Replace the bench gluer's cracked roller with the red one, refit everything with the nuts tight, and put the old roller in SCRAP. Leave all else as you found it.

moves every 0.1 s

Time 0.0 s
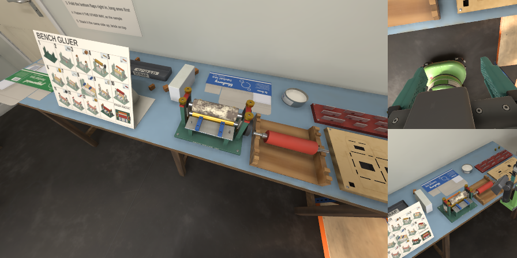C557 R604567249500600500596500473094e617491165 E515557

hold
E509500
E532502
E564504
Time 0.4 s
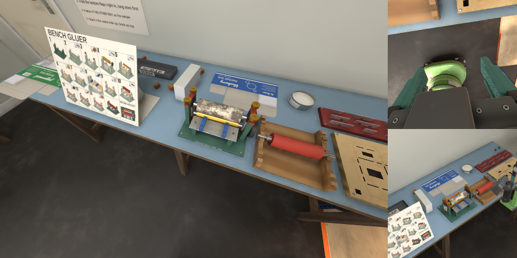C558 R605567241500600500594500466094e612491157 E519557

E597505
E622506
E636507
E636507
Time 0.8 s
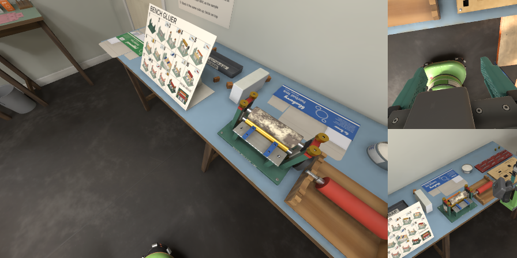C559 R594567185500600500564500423094e558491109 E550559

E623507
E598505
E564504
hold
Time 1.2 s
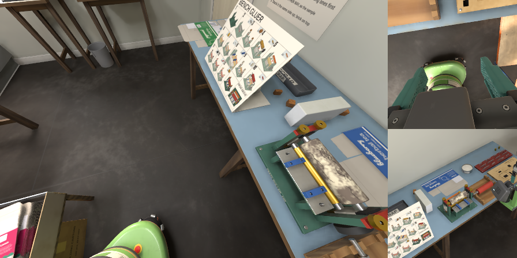C560 R567566150500600500528500404094e503490095 E573560

hold
hold
hold
hold
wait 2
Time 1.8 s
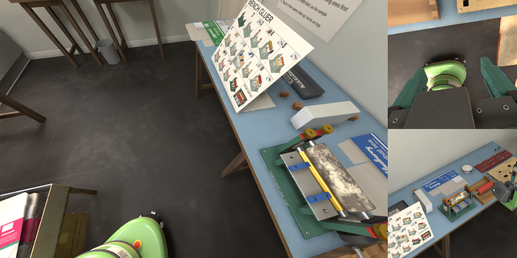C561 R564566149500600500526500403094e500490095 E575560

B504504500
B512513500
B521524500
B528532500
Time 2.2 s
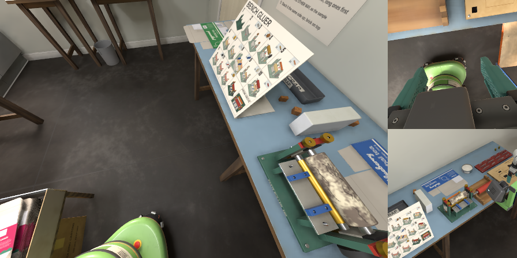C561 R564566149500600500526500403094e498491092 E575560

B531536500
B531536500
B527532500
B520524500
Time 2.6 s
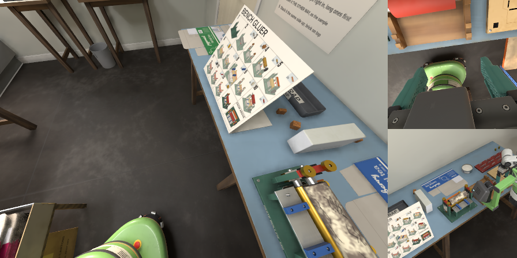C561 R564566149500600500526500403094e499490093 E575560

B511512500
hold
hold
hold
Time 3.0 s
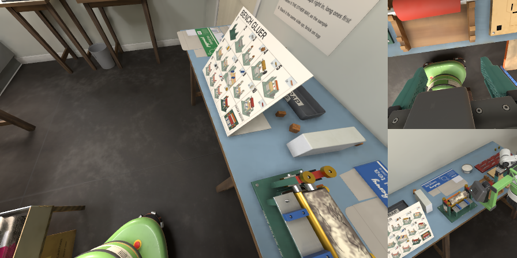C561 R564566148500600500526500403094e500490095 E575560

hold
hold
E498499
E485498
E462496
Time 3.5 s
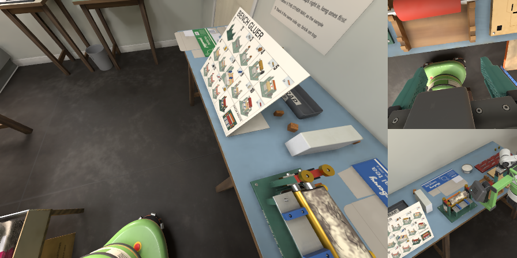C560 R567566151500600500529500404094e504491095 E573560

E433493
E405490
E379487
E359485
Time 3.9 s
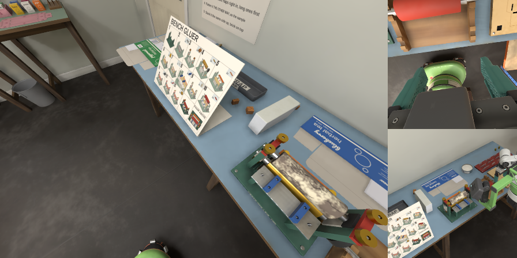C558 R595567187500600500566500425094e561491110 E548557

E344484
E338483
E338483
E346484
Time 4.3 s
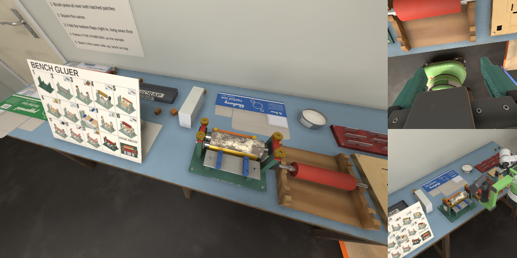C553 R601568262500600500599500486094e625493181 E508553

E362486
E383488
E410491
E441494
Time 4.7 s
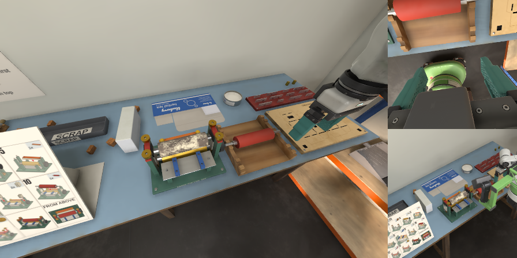C551 R574569308500600500594500535094e634494249 E479550

hold
hold
hold
hold
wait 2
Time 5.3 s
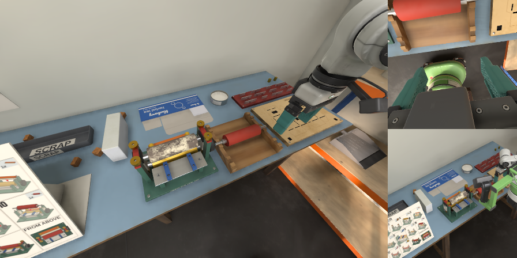C550 R568570313500600500591500542094e632494258 E475550

hold
R491499500500501500460e500508508
R481497499500504500460e497513517
R468496499500510500460e489505526
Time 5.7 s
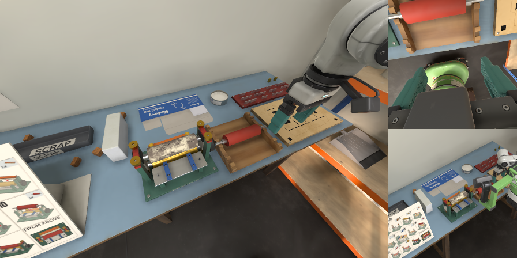C550 R563569313500600500593500537094e632496261 E475550

R458495499500516500500e483504535
R448495499500521500500e475504544
R443495498500525500460e467497546
R440495498500527500461e462501548
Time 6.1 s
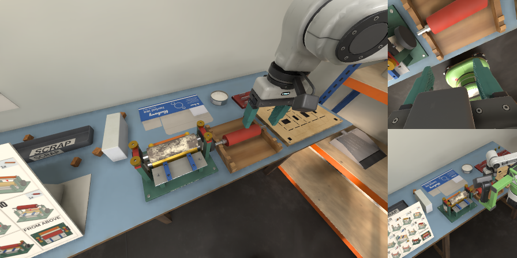C550 R540567313501600500600499506064e621496279 E475550

R439496498500527500500e457503547
R440498498500526501500
R443499498500524501500e453501537
R453501499500520501500e461510531
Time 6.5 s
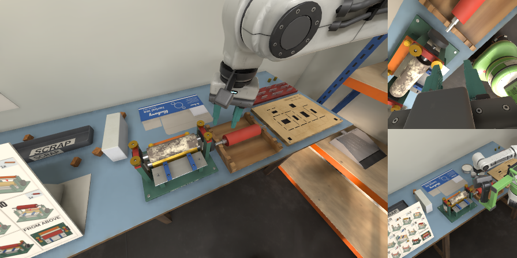C550 R515566312500600500595500470039e602497298 E475550

R464505499500514500500e470510523
R478509500500508500500e480507514
R488511500e489507508
R495508500501501501500
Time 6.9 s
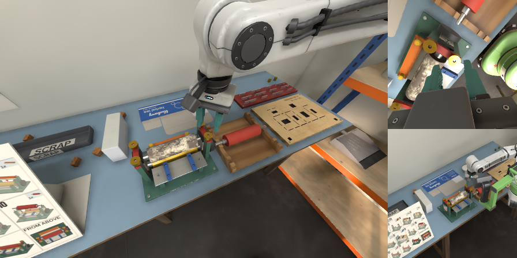C550 R507570312500600500592499460039e592500305 E475550

hold
R500500500500500500500
R501500500
R501500499500501500500
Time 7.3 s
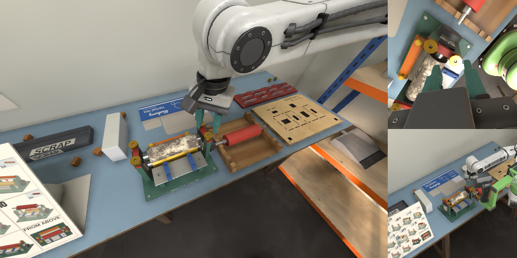C550 R507570312500600500592500460039e592501305 E475550

R501503499500508500500
R501507499500517500500
R502511498500526500500
R503514497500530500500
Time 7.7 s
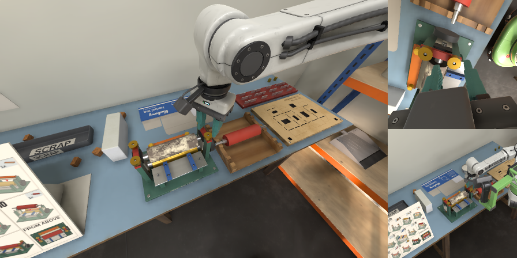C550 R507574312500600500576500436039e592501305 E475550

R502515497500524500500
R501514498500514500500
R501512499500506500500e500502501
R500510500500502500461
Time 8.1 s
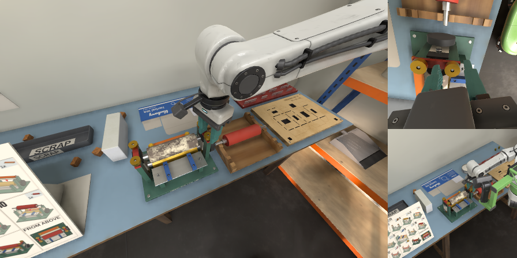C550 R508580311500600500563499422039e592503306 E475550

R500506500500500500500
hold
hold
hold
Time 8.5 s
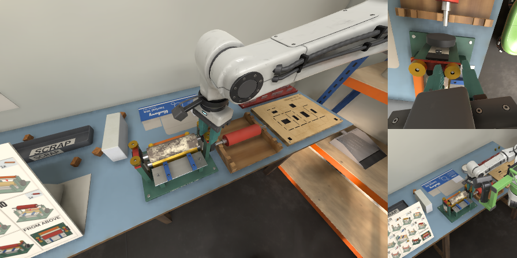C550 R508581311500600500563500422029e592504306 E475550

hold
hold
hold
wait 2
R500500500500477500500
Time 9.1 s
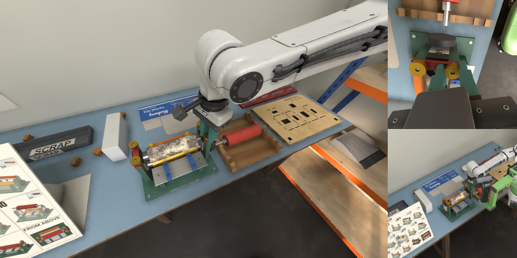C550 R508581311500600500566500425024e592504306 E475550

R501500500500454500500
R500500500500444500500e503506501
R500500500500443500500
R500500499500443500500
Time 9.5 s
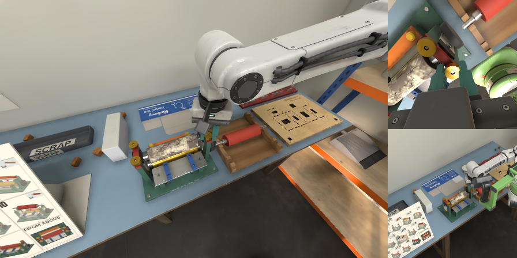C550 R508581311500600500600500496024e592507307 E475550

R500500499500443500500e502507501
R500500499500443500500
R500500499500443500500
R500500499500443500500e500506501
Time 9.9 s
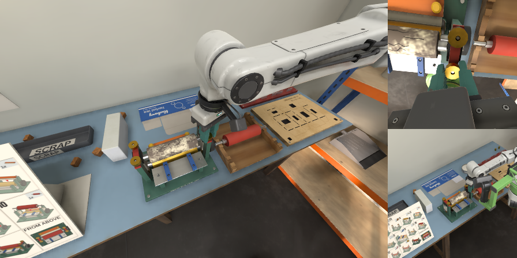C550 R507581311500600500570500571024e593510307 E475550

R500500499500443500500
R500500499500443500500e502503500
R501500499500443500500
R501500499500443500500
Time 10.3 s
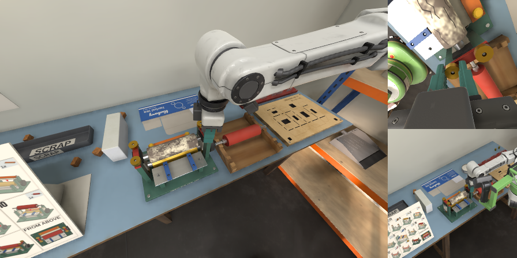C550 R507581311500600500494500600024e593512307 E475550

R501500499500444500500
R501500499500444500500e501504500
R501500499500443499500
R501500499500443499500
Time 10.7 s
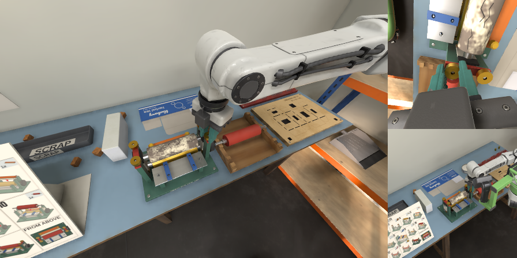C550 R508581311500600500422500563024e593515308 E475550

R501500499500443500500e501505500
R501500499500443500500
R501500499500443500500
R501500499500443500500e501504500
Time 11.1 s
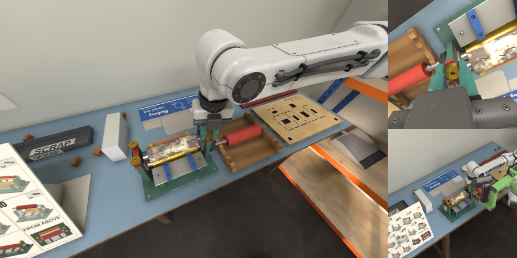C550 R508581311500600500401500484024e594518308 E475550

R501500499500443500500
R501500500500443500500
R501500500500443500510e500505500
R501500500500443500500
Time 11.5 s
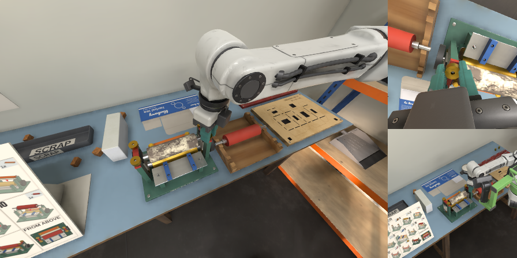C550 R508581311500600500446500416024e594519308 E475550

R501500500500447500500
R501500500500466500500
hold
hold
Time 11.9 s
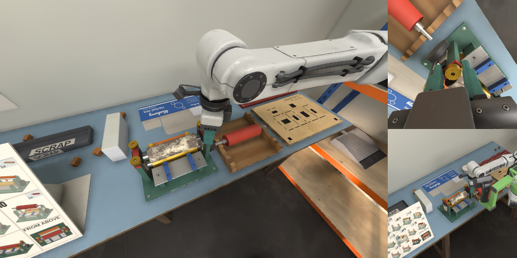C550 R508581311500600500483500401034e594521308 E475550

hold
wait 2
R500499499500523500500e498495500
R500499499500546500500
R499500500500555500500e499492500
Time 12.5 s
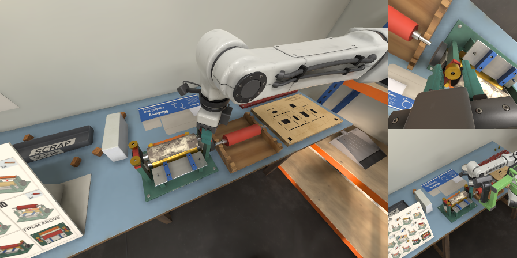C550 R508581311500600500452500412034e594520308 E475550

R500500500500556500500
R500499500500557500500
R500500500500557500500e498496500
R500500500500556500500
